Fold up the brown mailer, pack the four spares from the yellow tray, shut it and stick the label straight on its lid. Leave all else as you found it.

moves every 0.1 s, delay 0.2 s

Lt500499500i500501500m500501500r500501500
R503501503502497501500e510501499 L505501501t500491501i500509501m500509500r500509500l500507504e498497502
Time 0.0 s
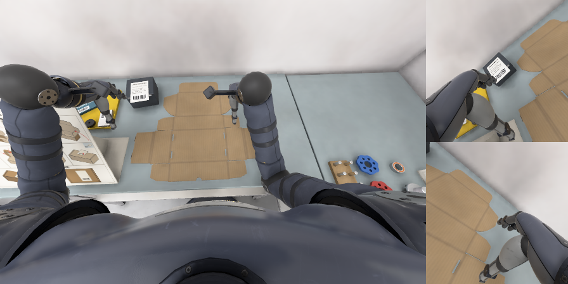C564 R520609341500600500496500600096t515488623i521606624m504606625r487607622l472604602e553622276 L425595327500600500504500400096t515512623i521394624m504394625r487393622l472396602e390604260 E498564

R508503507505493503500e526502496 L513502503t500489501i500513501m500512500r500512500l500509505e494493505
R516507512510486506500e550502489 L521508508502499500500t500485501i500514501m500512500r500512500l501509504e493491504
R523510516514479509500e565501476 L527516512505498501500t500487500i500512500m500512500r500512500l501510504e497496502
R526511517516476511500e560499467 L522529517510495501500t500487500i500512500m500512500r500512500l500508503e504508488
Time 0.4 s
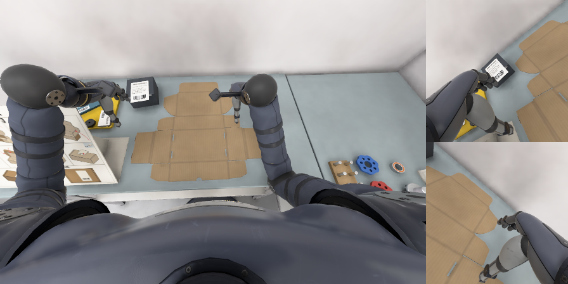C564 R524611344495600508484491598096t515488623i521606624m504606625r487607622l472604602e566622274 L430597328500600501505501400079t515501624i521407625m504405625r487405622l472404607e389602261 E498564

R525511516516477511500 L511543523517493501500t500487500i500511500m500512500r500512500l500514502e512523466
R519516513513484508500 L502549522519493502500t500487500i500512500m500512500r500512500l500513500e519528455
R510525511507492505500 L498547518516493502500t500490500i500512500m500512500r500512500l500510499
R504524508503497502500 L498540513510495501500t500491500i500506500m500511500r500511500l500508499
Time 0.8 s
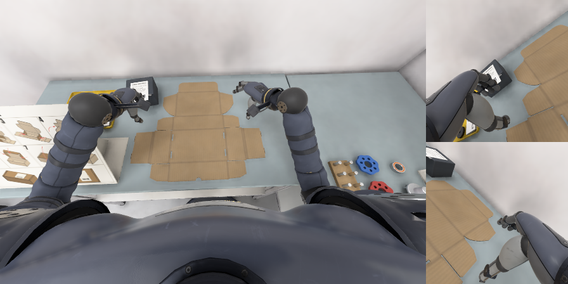C564 R533618353475594526457466583096t515488623i521606624m504606625r487607622l472604602e587621261 L436615339496597524514525404045t515483624i521424626m504422625r488421622l473421609e393609251 E498564

R502515504 L499532509t500498500i500505500m500505500r500505500
R500506502 L499520505502500500500t500498500m500503500r500503500
L499508502501500500500t500497499i500504499
Lt501487497i500508498m500505499
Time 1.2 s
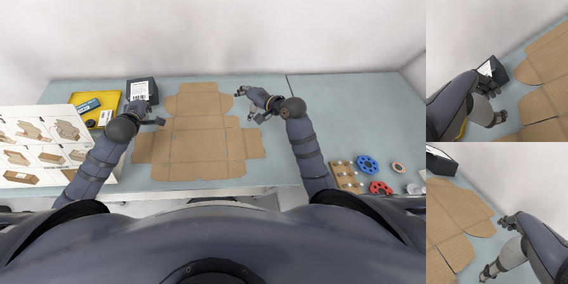C564 R533624354474593526456464582096t515488623i521606624m504606625r487607622l472604602e588621257 L435627343495595530517531406033t515478624i521430626m504429625r488429622l473427609e397613242 E498564

Lt500496499i500502499m500501499
Lt500502501i500497501m500499500
Lm500498501
Li500497501
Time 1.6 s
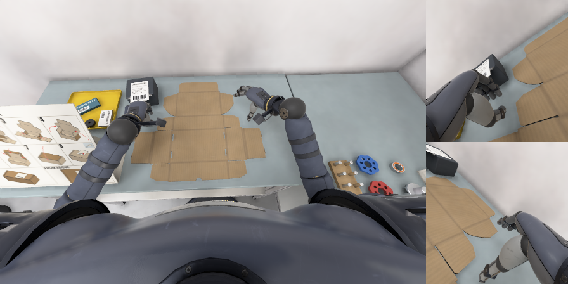C564 R533623354474593527456464582096t515488623i521606624m504606625r487607622l472604602e588621257 L435627343495595530517531406027t515474624i521432625m504431625r488430622l473428609e398614242 E498564

hold
hold
R500506499 L500506499
R500512498 L500512498
R500516497 L501516497
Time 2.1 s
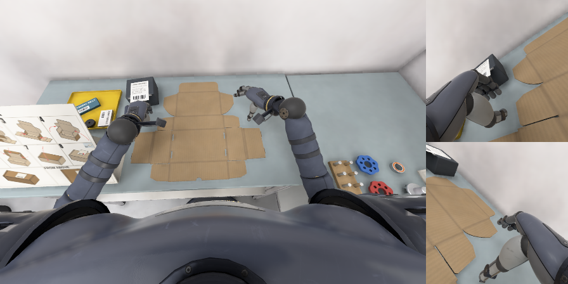C564 R533625354474593527456464582096t515488623i521606624m504606625r487607622l472604602e588622257 L435629343495595530517531406030t515476624i521430626m504430626r488430622l473428609e398614241 E498564

R501516497 L502515496
R504512494 L505512494
R508507491 L510507491
R515505486 L517507485
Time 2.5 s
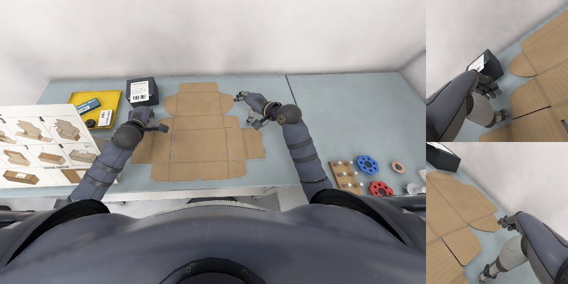C564 R534630353474593527456464582096t515489623i521606624m504606625r487607622l472604602e589622253 L436634341494595531517531407028t514473624i521430626m504430626r488430622l473428609e399615238 E498564

R521505481t500495498 L523505481t502507502
R524505478t499492497 L526504479t502511502
R525505478t498490497 L527503478t503513503e514507489
R524505478t498487496 L526504478t503515503
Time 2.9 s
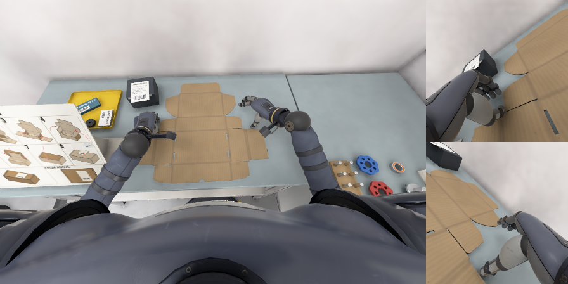C564 R543630344474593527456464582095t517496625i521606624m504606625r487607622l472604602e596619244 L446634333494595531517532407022t513468623i521430626m504430626r488430622l473428609e405618233 E498564

R523505479t498486496 L525504479t503516503
R521505481t497486495e515488473 L524505480t504517503
R519505483e512489476 L521505483t503517502
R513505489t497489496e508492483 L514505489t504517502
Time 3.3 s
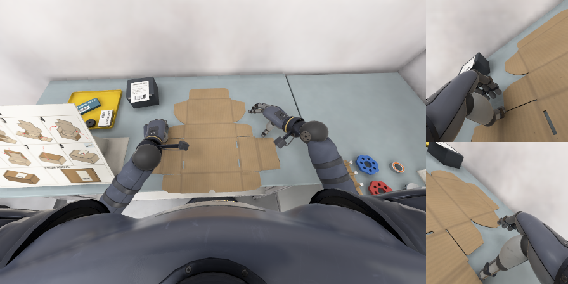C564 R551630337474593527456464582096t516490624i521606624m504606625r487607622l472604602e604614233 L455634325495595531517532407025t514471624i521430626m504430626r488430622l473428609e411621229 E498564

R506504495 L507505495t504518502
R502501500 L503502499t504518502
R502496503 L501498502t504519501
R501487508t499497498 L499491506
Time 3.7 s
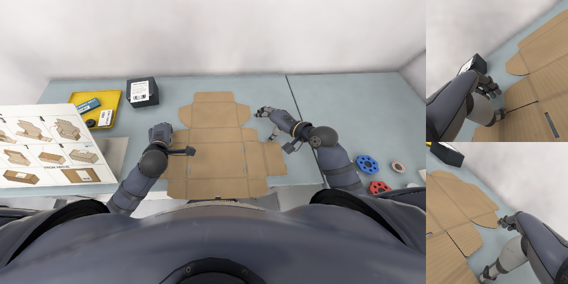C564 R555630334475593526456465583096t514483621i521606624m504606625r487607622l472604602e606612230 L458633323495595531517531407029t515474624i521430626m504430626r488430622l473428609e414622227 E498564

R500482510t500504502 L498485509
R499487507t501508503 L498487508t499498500
R499495503 L499494504t497489500
Rt501505502 Lt497487500
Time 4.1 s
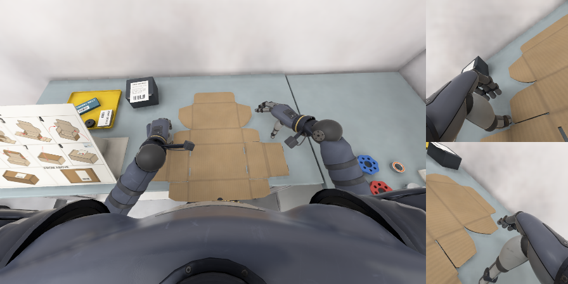C564 R554625337474593526456464582096t514483621i521606624m504606625r487607622l472604602e607611234 L457629325495595530517531406044t518490625i521430626m504430626r488430622l473428609e415623232 E498564

Lt498490499
hold
hold
R500499500 L500500500
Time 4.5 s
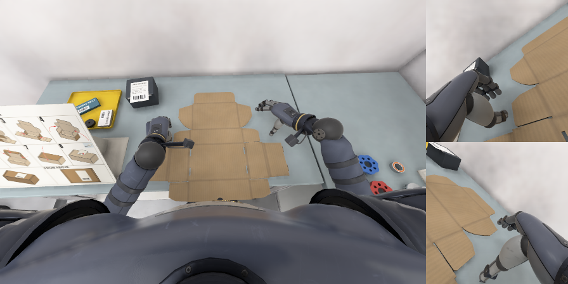C564 R554625337474593527456464582096t515488623i521606624m504606625r487607622l472604602e607611235 L457628326495595530517531406031t515476624i521430626m504430626r488430622l473428609e415623233 E498564

R500494500e499495500 L500495500e498494501
R500487500e499487500 L500486500e498485501
R500481500e500480500 L500481500e499480500
R500481500e500479500 L500481499e499479499
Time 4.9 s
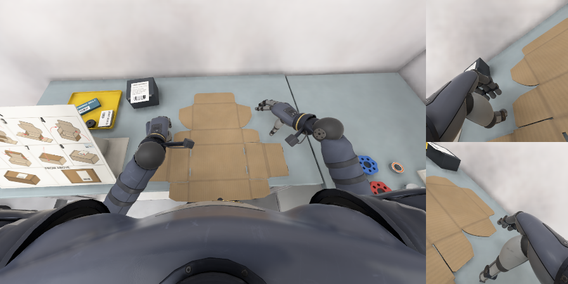C564 R554624337474593527456464582096t515488623i521606624m504606625r487607622l472604602e607613235 L457628326495595530517531406030t515476624i521430626m504430626r488430622l473428609e414624233 E498564

R500485500e500484499 L500485500e499483499
R500493500e500492499 L500492500e500492500
Re500499500
hold
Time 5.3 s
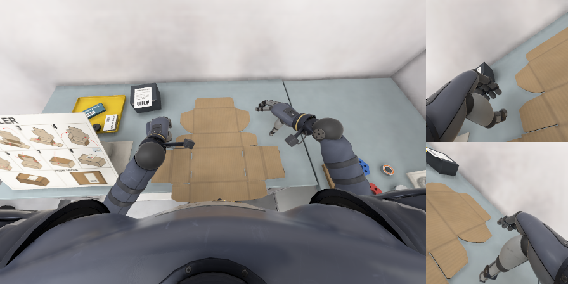C564 R554625337474593527456464582096t515488623i521606624m504606625r487607622l472604602e607611235 L457628326495595530517531406030t515476624i521430626m504430626r488430622l473428609e414622233 E498564

hold
hold
hold
B493500500
B481500500
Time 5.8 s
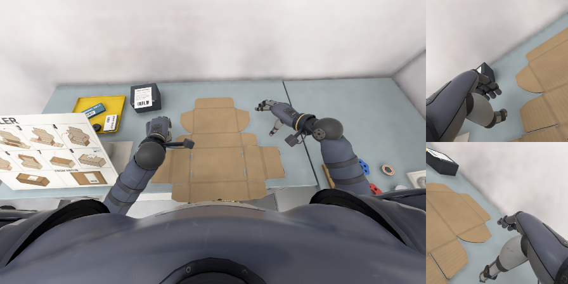C564 R554625337474593527456464582096t515488623i521606624m504606625r487607622l472604602e607612235 L457628326495595530517531406030t515476624i521430626m504430626r488430622l473428609e414622233 E498564

R500498497 B467500500
L500498495 B456500500
B447500500
B442500499
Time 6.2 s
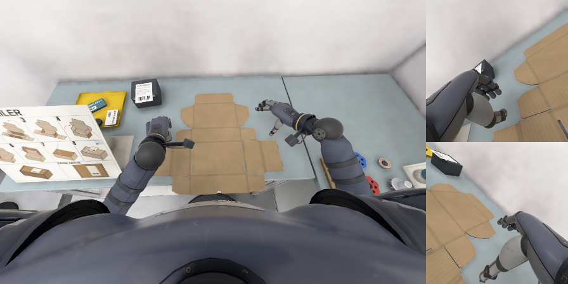C564 R554625337474593526456464582096t515488623i521606624m504606625r487607622l472604602e607611238 L457628326495595530517531406030t515476624i521430626m504430626r488430622l473428609e414622236 E498564

B441500499
B444500500
B451500500
B461500500
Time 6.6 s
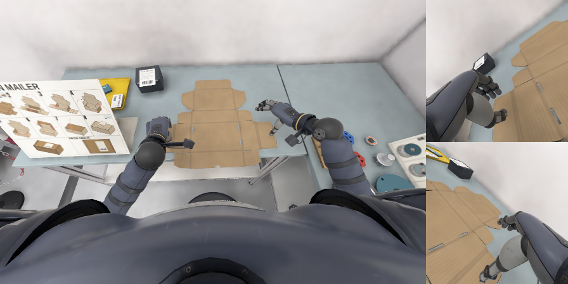C563 R554624337474593527456464582096t515488623i521606624m504606625r487607622l472604602e607612238 L457628326495595531517531406030t515476624i521430626m504430626r488430622l473428609e414623236 E498564

B474500500
B488500500
hold
hold
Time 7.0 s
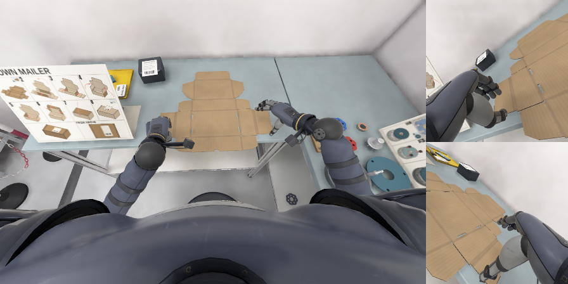C563 R554624337474593527456464582096t515488623i521606624m504606625r487607622l472604602e607612236 L457628326495595531517531407031t515476624i521430626m504430626r488430622l473428609e414623234 E498564

hold
hold
R501500504497500503500 L500499495502505499500
R502502513493499507500 L499500494504512498500
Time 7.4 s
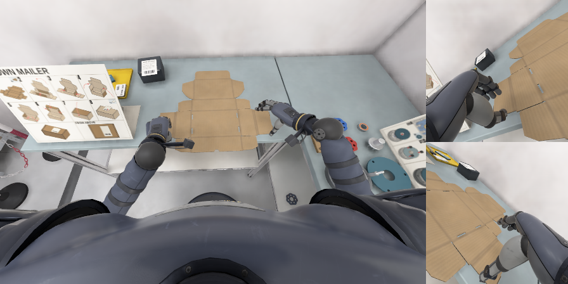C564 R554625337474593527456464582096t515488623i521606624m504606625r487607622l472604602e607612235 L457628326495595530517531406031t515476624i521430626m504430626r488430622l473428609e414622233 E498564

R504504524487498512500 L498500491507521497500
R505505531483498516500 L497500486509528496500
R506504534481499518500 L497500483510531496500
R507504535481499519500 L498499483510532495500
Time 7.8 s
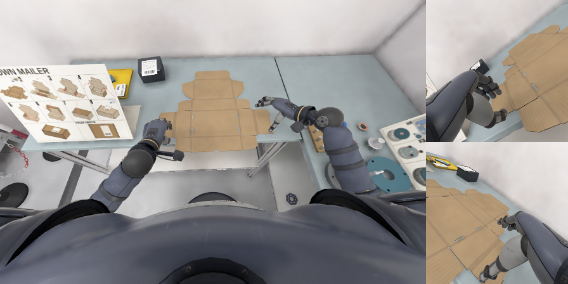C564 R556626347455589505460474588096t515488623i521606624m504606625r487607622l472604602e609610248 L457628321511591540485541410031t515476624i521430626m504430626r488430622l473428609e394610224 E498564

R507504535481498519500 L499499484510533494500
R508505536481498519500 L498500486510533495500
R507506535481499518500 L498500486510532495500
R506506532483499516500 L501501485511529494500
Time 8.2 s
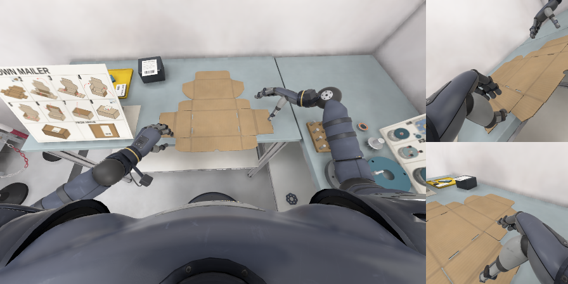C564 R558628362431569479463490592096t515488623i521606624m504606625r487607622l472604602e604609270 L457627314538583542449556434031t515476624i521430626m504430626r488430622l473428609e373583224 E498564

R505504523488499512500 L513505481513519491500
R503502513493500507500 L528509477515507487500
R502501504497500503500 L540513474516496484500e551561449
R502500500499500500500 L546516475516489482500e566560447
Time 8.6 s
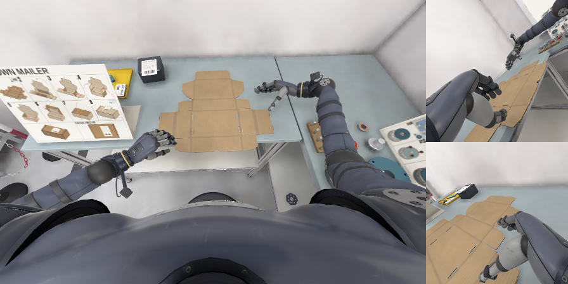C564 R559628370422554468462499592096t515488623i521606624m504606625r487607622l472604602e598605285 L465629306557569545445573458031t515476624i521430626m504430626r488430622l473428609e375585220 E498564

L541523487516489481500e568553467
L532530501516493482500
L523533510515497484500
L517532513513500486500
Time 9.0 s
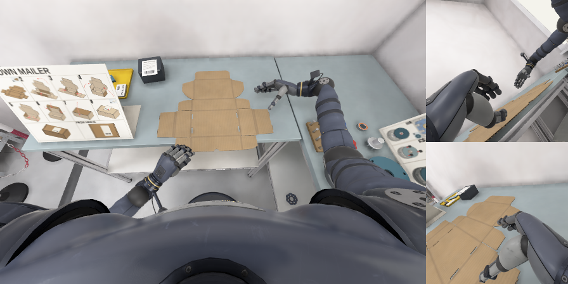C564 R559628371422553468462500592096t515488623i521606624m504606625r487607622l472604602e597604287 L483639303565533568477594476031t515476624i521430626m504430626r488430622l473428609e403610207 E498564

L511522509509501491500
L505510504504501496500
L501503501501500499500
hold
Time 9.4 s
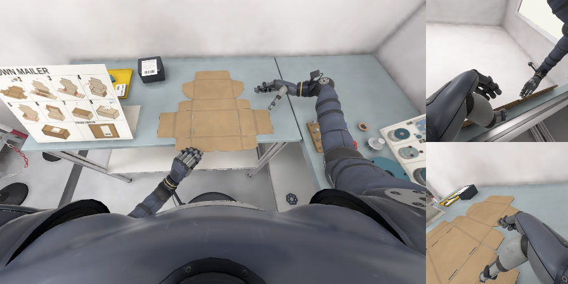C564 R559629371422553468462500592096t515488623i521606624m504606625r487607622l472604602e598604286 L487647306568517571488599488031t515476624i521430626m504430626r488430622l473428609e416620215 E498564

hold
hold
L505501507
L511502513t500497500i500505500m500505500r500504500l500504500
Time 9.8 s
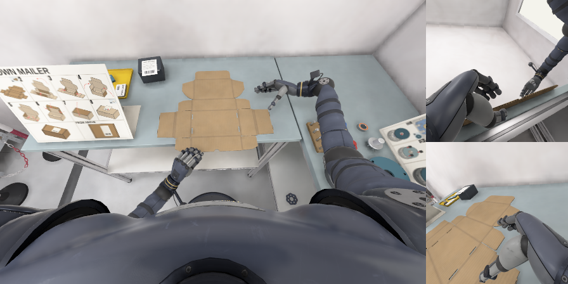C564 R559629371422553468462500592096t515488623i521606624m504606625r487607622l472604602e598604286 L487647306568517571488599488031t515476624i521430626m504430626r488430622l473428609e417620215 E498564

L513502516t500496500i500506500m500506500r500505500l500505500
L512501515i500506500m500506500r500505500l500505500
L510500511t500496500i500506499m500506499r500505500l500505500
L507499507t500496500i500506500m500506500r500505500l500504500
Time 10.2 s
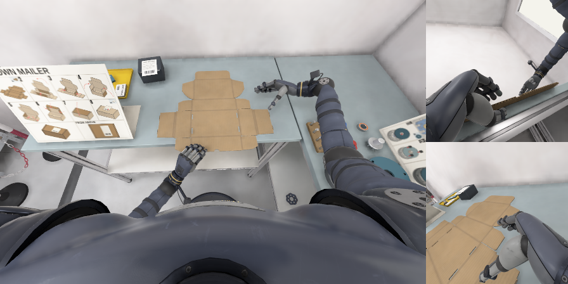C564 R559629371422553468462500592096t515488623i521606624m504606625r487607622l472604602e598604286 L492647312568517571488599488022t515473624i521436626m504436626r488434622l472432609e421623220 E498564

L503500504t500496500i500505500m500506500r500505500l500505500
Lt500496500i500504500m500505500r500505500l500504500
Lt500496500i500506500m500506500r500505500l500504500
Lt500496500m500506500r500505500l500504500
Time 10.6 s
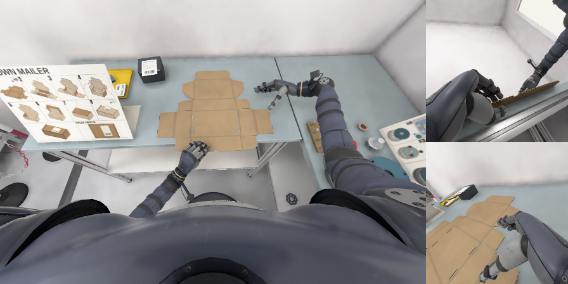C564 R559629371422553468462500592096t515488623i521606624m504606625r487607622l472604602e598604286 L494647315568517571488599488011t515468624i521442626m504443626r488440622l472438609e422624222 E498564

Lt500496500i500506500m500505500r500505500l500504500
Lt500496500m500500499r500505500l500504500
Lt500496500i500502499r500504500l500504500
Lt500495500l500504500
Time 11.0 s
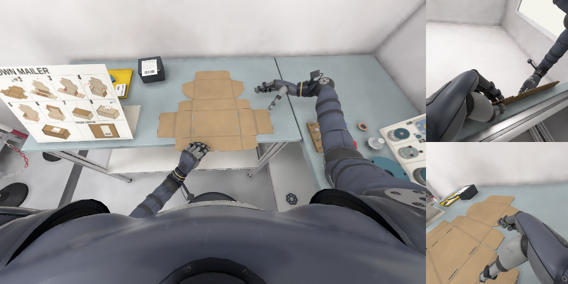C564 R559628371422553468462500592096t515488623i521606624m504606625r487607622l472604602e598604286 L494647315568517571488599488002t515464624i521447626m504447626r487446622l472443609e422624222 E498564

Lt500492498i499507498m500504499r500502499l500507500
Lt502478490i498516494m500509497r501505498
L500500499t505466481i498524489m501512495r501507497
L499500496t505463478i499525487m501512494r501507497
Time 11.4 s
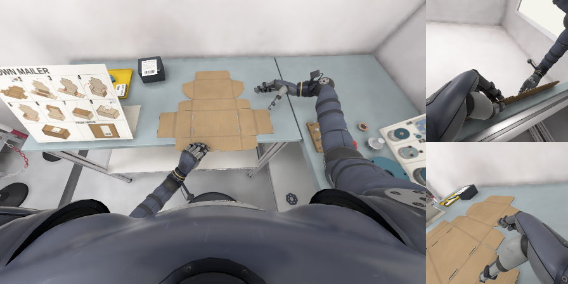C564 R559628371422553468462500592096t515488623i521606624m504606625r487607622l472604602e598604286 L494647314568517571488599488000t515461624i520448626m504447625r487447622l472449609e422624222 E498564

L497501488t506462478i500525487m501512494
L496501480l501502500
L496501474i498524488
L495502473501500501500
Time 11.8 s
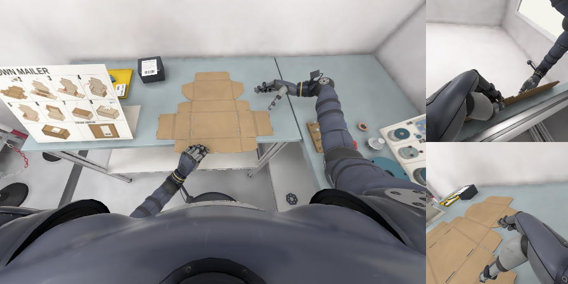C564 R559629371422553468462500592096t515488623i521606624m504606625r487607622l472604602e598604286 L493647310568517571488599488000t515461624i521449626m502448625r487449622l472450609e421622218 E498564

L496506479504500500500
L498509486508500500500
R500500500 L499513494512501500500
L500515500514501500500
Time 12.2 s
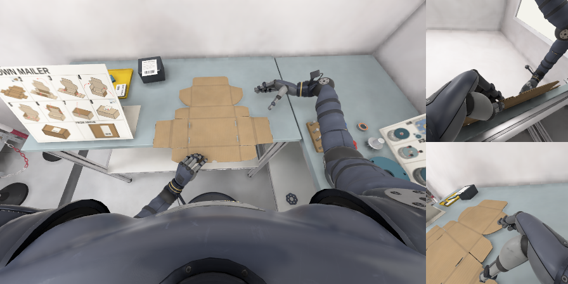C564 R559628371422553468462500592096t515488623i521606624m504606625r487607622l472604602e598604287 L492649301568512573487599495000t515461624i521449626m501449625r487449622l472451609e421621215 E498564

L500515503514500501500m504512494l499501499
L500514503514500501500
L501511503510500500500
L501507502506500500500m497510494
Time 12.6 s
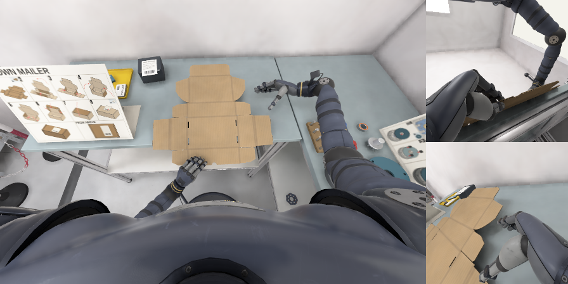C564 R559628371422553468462500592096t515488623i521606624m504606625r487607622l472604602e598604286 L491655301568494573486597520000t516461624i521450626m509449625r487449621l472451609e427625225 E498564

hold
L500502501
L500501501
hold
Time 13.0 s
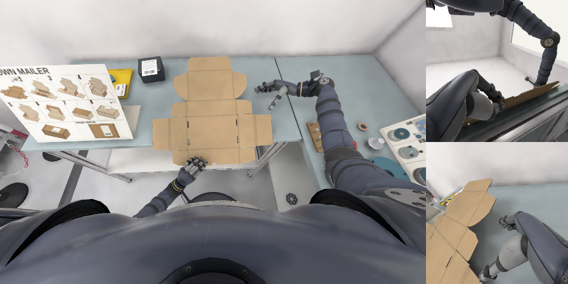C564 R559628371422553468462500592096t515488623i521606624m504606625r487607622l472604602e598604286 L492656302568492573486596524000t515461624i521450626m505449625r487449622l471451609e429626228 E498564

R499501501499500501500
R496502503496501503500 Lm500511494l501501500
R492503505493501505500
R485504508488502509500
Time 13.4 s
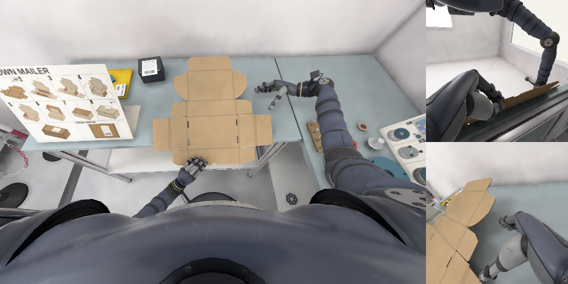C564 R558629371420551467462502593096t515488623i521606624m504606625r487607622l472604602e597604287 L492656302568492573486596524000t515461624i521450626m505449625r487449622l471451609e429626228 E498564

R479505509484503511500
R472504508488502509500
R467502504494501504500
R464501501
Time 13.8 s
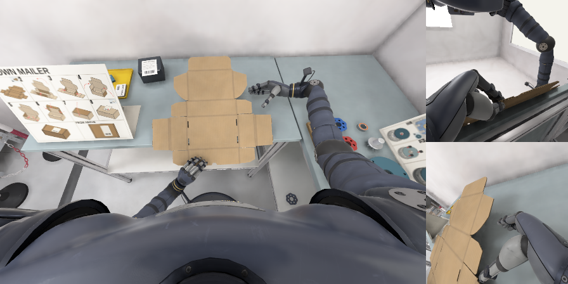C564 R547630374413531461464515592096t515488623i521606624m504606625r487607622l472604602e590604293 L492656302568492573486596524000t516461624i521450626m507449625r487449622l472451609e429626228 E498564

R463501500499500500500
R464500501 L500500501l502502499
R468502500501500500500 L500498500t504470485i498517492m498509495r501504498l501501500
R478505500503500499500 L500495500t501489497i499506498m499503499r500501499
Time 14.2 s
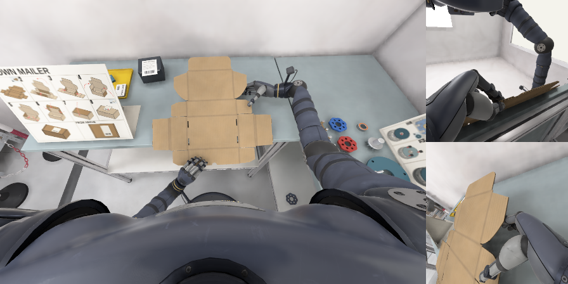C564 R533630375413530461464516592096t515488623i521606624m504606625r487607622l472604602e583607292 L492656302568492573486596524000t516461624i521450626m507449625r487449622l472451609e429626228 E498564

R488507499505500499500 L500494499t500501500i500499500m501499500r500499500l499499500
R496508500506500499500 L500494498t500502500i501498500m502498500r500497500l499497500
R499509500506500498500 L500495499t500503499i501494501m501496500r500496500l499495500
R500506500504500498500 Lt500502499i501492501m501495500r500495500l499495500
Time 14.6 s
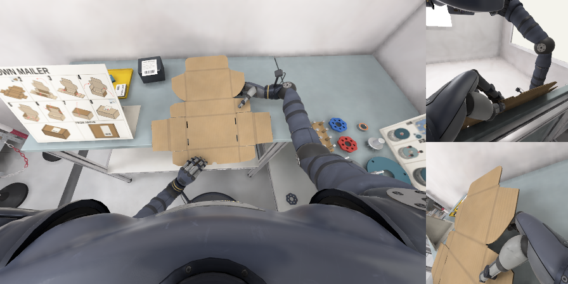C564 R527633374414534463464511593096t515488623i521606624m504606625r487607622l472604602e580609291 L492654301568492573486596523001t516465625i521449626m506448625r487448621l472451609e427626226 E498564

R500503499503500499500 Lt499510499i501483500m500488500r500491500l499482500
R500502499 Lt499512500i500483500m499488501r500486501l500484500
Rt499500500 Lt499508500i499490498m498490500r500490500l501489500
R500500500 Lt500501500i499495499m498495500r500493500l502494500
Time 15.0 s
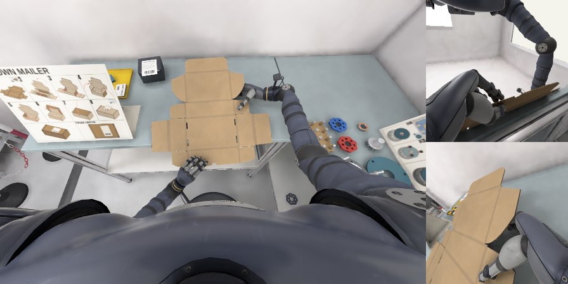C564 R527635374414537464464507593096t516488623i521606624m504606625r487607622l472604602e580610291 L492653301568492573486596523025t515475624i522435626m506435625r487436622l471434609e427626226 E498564

Rt498500500 L499500499l501497500
L496501494
L492503489m499500500
L487505482
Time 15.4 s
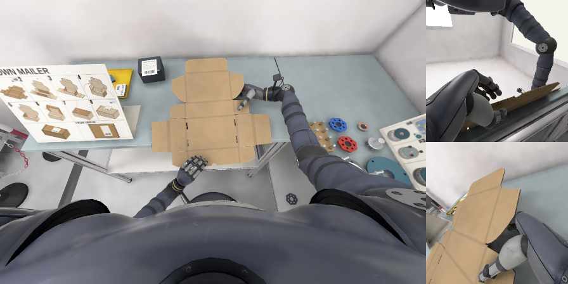C564 R527635374414537464464507593096t516487623i521606624m504606625r487607622l472604602e580610291 L490653299568492573486596523027t515474624i521432626m505432625r487432621l472430609e426625225 E498564

L484506478
Rt498501500 L488504483
Rt497501500 L493500491
L497490497494501502500
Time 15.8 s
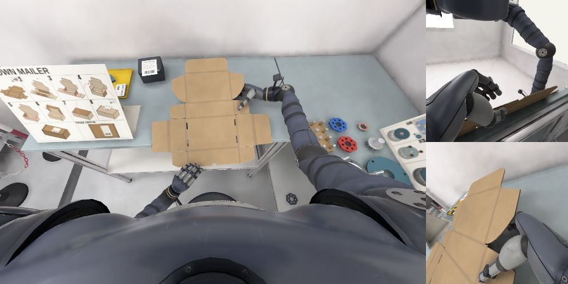C564 R527635375414537464464507593096t516488623i521606624m504606625r487607622l472604602e580610291 L485655292568492573486596523027t515474624i521432626m504432625r487432621l472430609e423624221 E498564

L500479500486502504500
L500468501480501506500
Ri500501500 L499461503477501507500
L500459506475501508500
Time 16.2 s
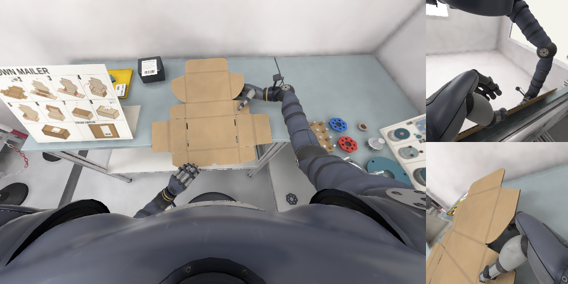C564 R527635374414537464464507593096t515488623i521606624m504606625r487607622l472604602e580610291 L485645292569514571479598501027t515474624i521432626m504432625r487432621l472430609e413617210 E498564

L503466517474497510500
L505475528474493513500
L507484535475491515500
L508492541477489516500
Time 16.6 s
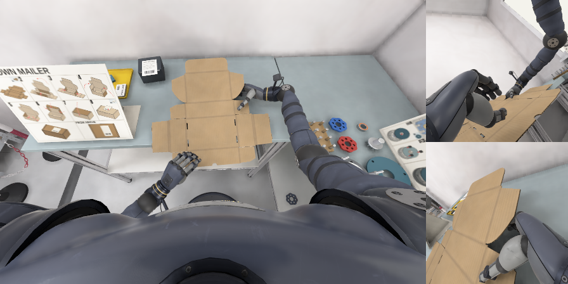C564 R527635374414537464464507593096t515488623i521605624m504606625r487607622l472604602e580610291 L486634301559552562464585462027t515474624i521432626m504432625r487432621l472430609e401607204 E498564

Rt499501500 L508497545480488517500
L508498543481488516500
Ri500502499 L507498537484490513500
Rt499502500 L505498521490495508500
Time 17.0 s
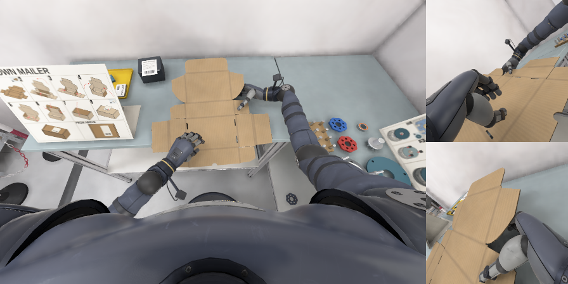C564 R527635374414537464464507593096t515488623i521605624m504606625r487607622l472604602e580610291 L488634317536578551456562435027t515474624i521432626m504432625r487432621l472430609e406616218 E498564

L502499507496498503500
Ri500504499 L500499501
Rt499503501
Ri500504498
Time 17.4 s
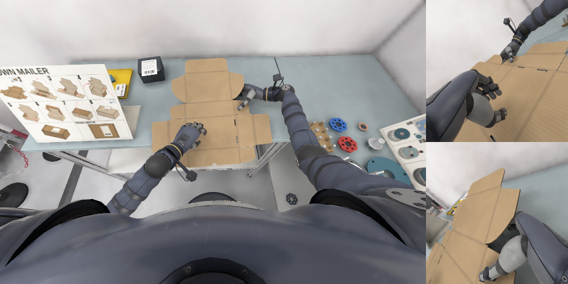C564 R527635375414537464464507593096t515489623i521606624m504606625r487607622l472604602e580610291 L489634323528585545455553428027t515474624i521432626m504432625r487432621l472430609e410620226 E498564

Rt499503501
Rt499503500
hold
Ri501500501 Lt501499501i500499500
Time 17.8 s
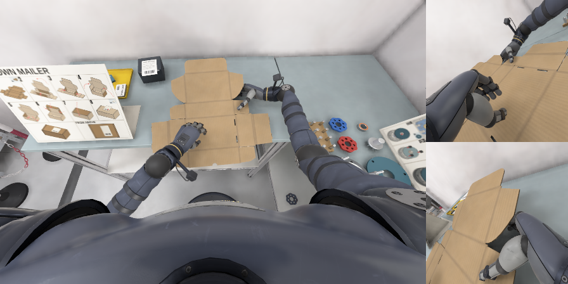C564 R527635374414537464464507593096t516490623i521608623m504606625r487607622l472604602e580610291 L489634322528585545455553428027t515474624i521432626m504432625r487432621l472430609e410620226 E498564

Lt520491500i501489501m500492503r500498501
Ri501498501 Lt543472490i503460496m500466504r499483503l498494500
Ri500498501 Lt549453473i505437481m500435493r498462500l494480498
Ri500498501 Lt531442459i505442474m501428476r496436483l490461488
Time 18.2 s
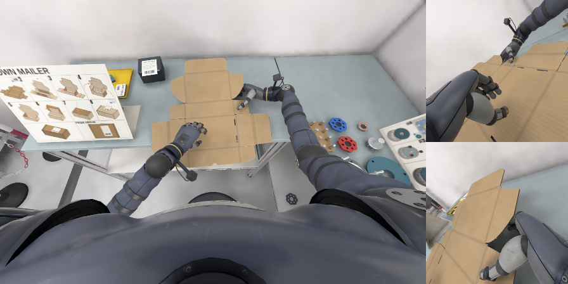C564 R527635374414537464464507593096t516491623i522608623m504606625r487607622l472604602e580610291 L489634323528585545455553428031t535466624i522418627m504422629r487427623l472429609e410620226 E498564

Lt498445457i503468480m501454479r496441474l490458479
Lt487465471i501488490m501481486l494471482
Rt498501500i499499500 Lt489484487i500493493m500491491r499487487l498487489
Lt495495497l499494493
